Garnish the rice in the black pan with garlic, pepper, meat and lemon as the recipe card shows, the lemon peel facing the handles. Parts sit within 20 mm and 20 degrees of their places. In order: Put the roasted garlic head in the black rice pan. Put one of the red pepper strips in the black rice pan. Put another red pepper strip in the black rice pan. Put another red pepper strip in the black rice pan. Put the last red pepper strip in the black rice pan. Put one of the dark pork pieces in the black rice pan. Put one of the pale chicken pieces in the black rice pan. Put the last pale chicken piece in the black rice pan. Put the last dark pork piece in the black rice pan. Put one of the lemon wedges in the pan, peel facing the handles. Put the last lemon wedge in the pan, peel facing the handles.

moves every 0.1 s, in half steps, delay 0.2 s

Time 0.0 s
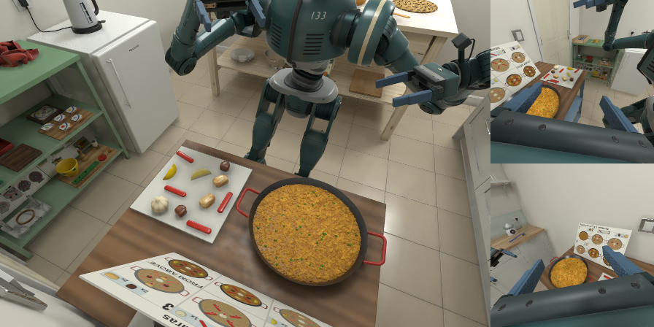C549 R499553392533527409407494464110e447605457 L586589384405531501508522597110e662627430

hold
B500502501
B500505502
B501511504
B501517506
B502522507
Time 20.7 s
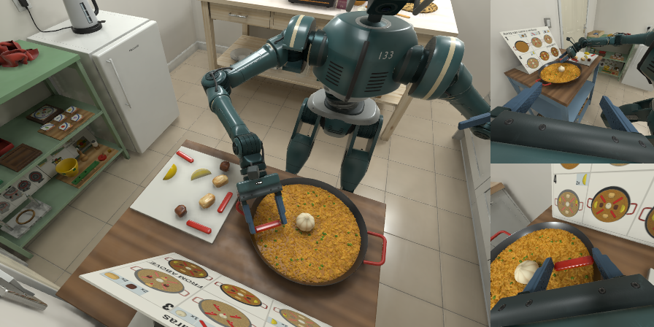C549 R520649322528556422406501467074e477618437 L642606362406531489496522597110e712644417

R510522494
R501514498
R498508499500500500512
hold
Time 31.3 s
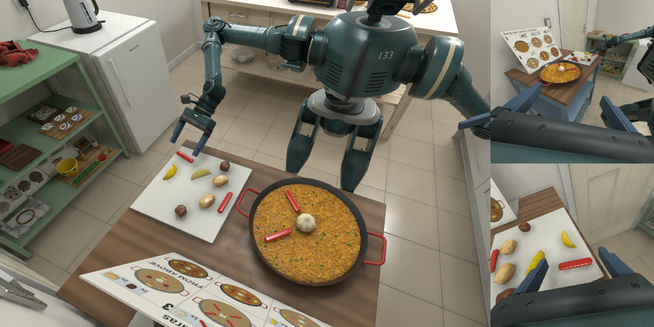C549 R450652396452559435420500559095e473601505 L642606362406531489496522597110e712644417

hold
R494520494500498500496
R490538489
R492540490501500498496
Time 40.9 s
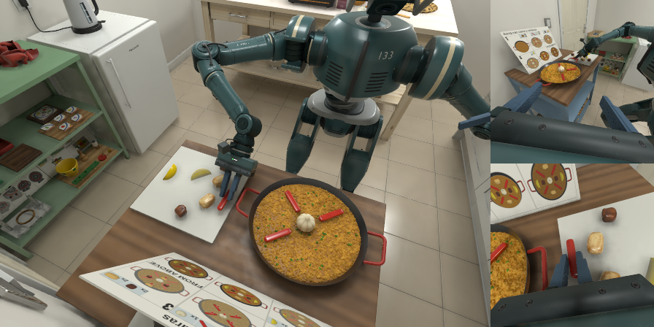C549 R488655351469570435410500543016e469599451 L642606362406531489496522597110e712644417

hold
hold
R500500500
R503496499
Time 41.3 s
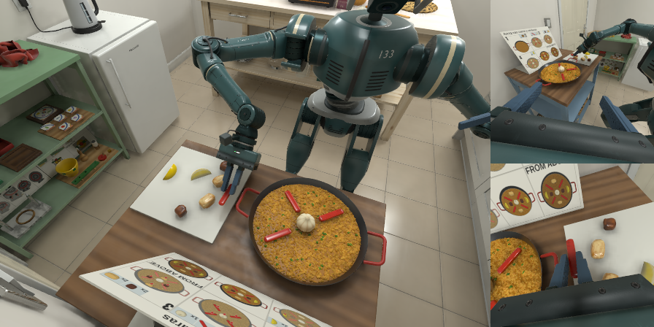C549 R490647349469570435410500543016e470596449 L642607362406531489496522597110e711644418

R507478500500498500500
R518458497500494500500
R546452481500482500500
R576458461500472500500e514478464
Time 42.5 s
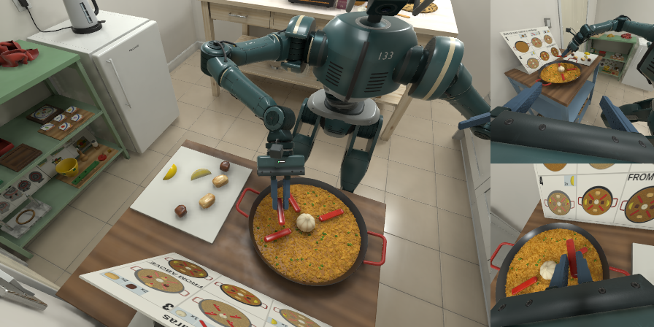C549 R527637328504570429400500494016e480591430 L642606362406531489496522597110e712644417

R584544445500468500500
R572556449500472500500
R548560461498482499500
R523558476498492499500
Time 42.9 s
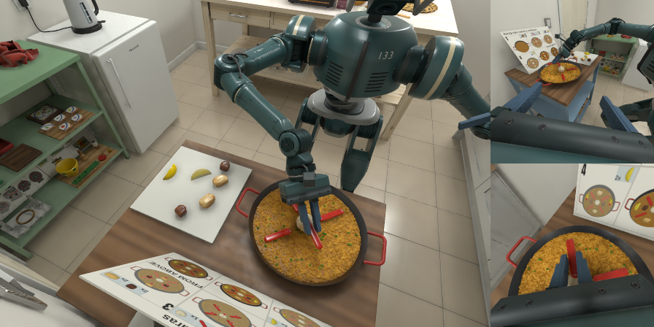C549 R545644316522570433405501469016e490595417 L642606362406531489496522597110e712644417

R509546489499496502500
R503528495
R501514498500500500500
R500508500501500498514
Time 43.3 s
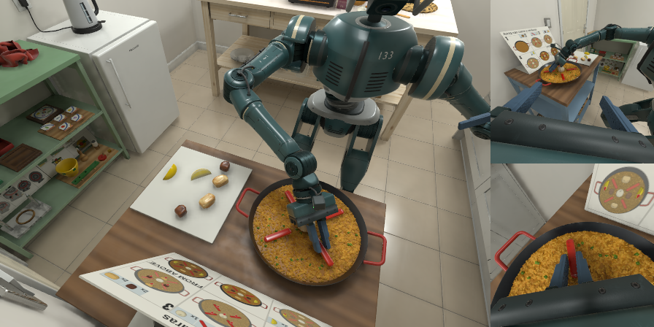C549 R551655311527570434407500463016e497602411 L642606362406531489496522597110e712644417

hold
hold
hold
hold
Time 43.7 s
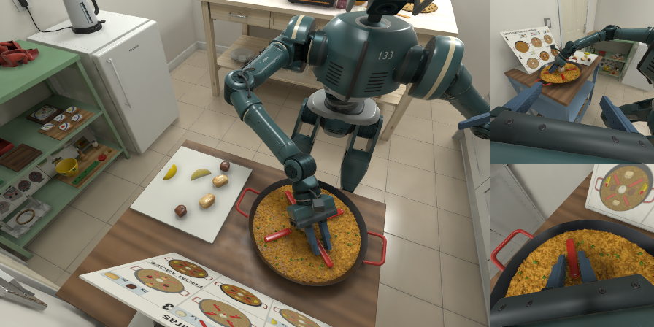C549 R551656311527570434407501462028e497604411 L642606362406531489496522597110e712644417

hold
R496474507
R487448518500502500500
R470432538500510500500e463452532
R454434559500518500521
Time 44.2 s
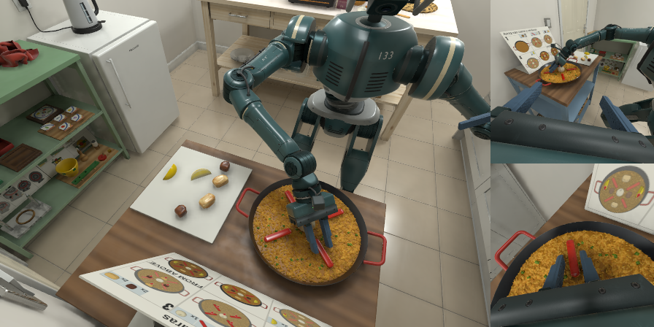C549 R550652312527570434407501463030e497603411 L642606362405531489496522597110e712644417

R437446575500522500500
R429462581498526499500
R424476585498528499500
R425482588500528500500
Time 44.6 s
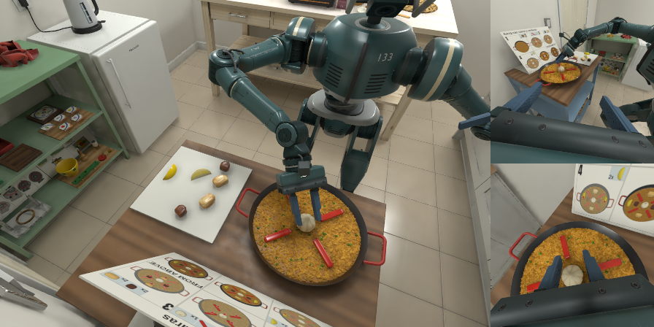C549 R539640325518569430403501476044e486593421 L642606362405531489496522597110e712645416

R423488587500530500500e453492584
R420494588500530500500e457498588
R420498588499530502500e463502590
R419502589499530502500e472506590
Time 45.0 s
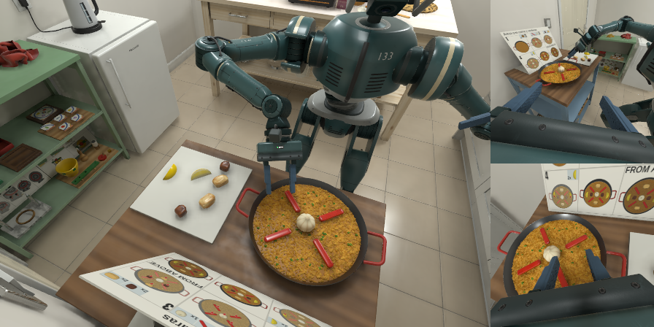C549 R523636344503568427400501497051e474592439 L642606362405531489496522597110e712644417

R420504588499532502500
R420510588500532500500
R420516588500530500500
R419524587499530502500
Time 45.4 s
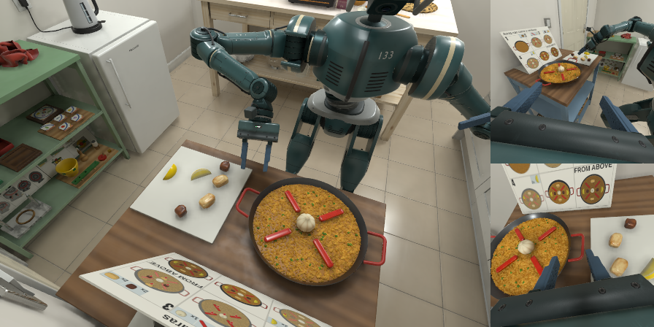C549 R506636362486567427402500519051e468593459 L642607362405531489496522597110e712644417

R424538578499528502500
R431550566500526500500
R452558539500518500500
R476556514
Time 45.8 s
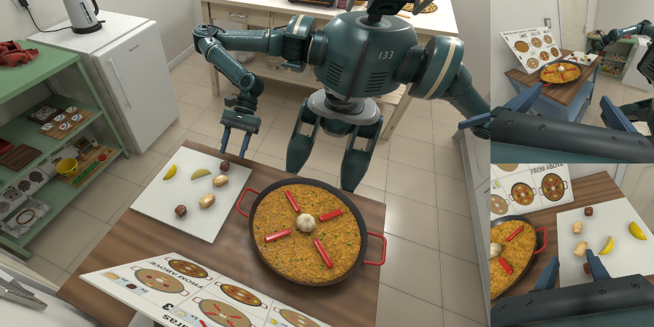C549 R489642380471566431408500539051e466598480 L642606362405531489496522597110e712644417

R491536499500502500500
hold
hold
hold
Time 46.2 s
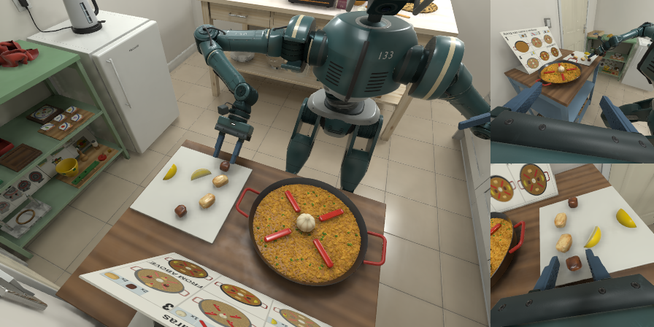C549 R484652383467566433411500545051e467601485 L642606362406531489496522597110e712644417

R501502498500492500496
R501504498500482500500
R501508498500474500496
R502510497500470500500
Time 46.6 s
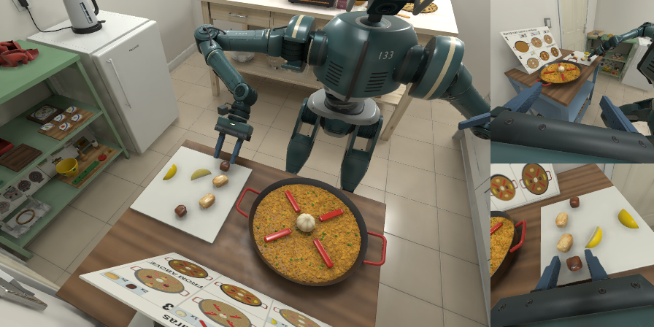C549 R485652383469566432409500541047e467601485 L642606362406531489496522597110e712644417

R501518494500474500500
R500524493500480500500
R499526495
R499522497500498500496
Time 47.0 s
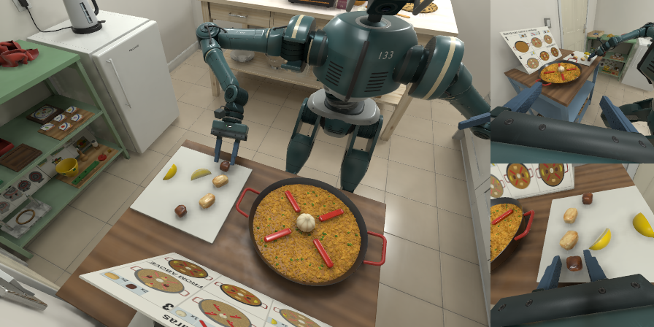C549 R485655382483566427403500523043e468601490 L642606362406531489496522597110e712644417

R501514498
R500506500500500500496
R500502500
R500500500500500500496
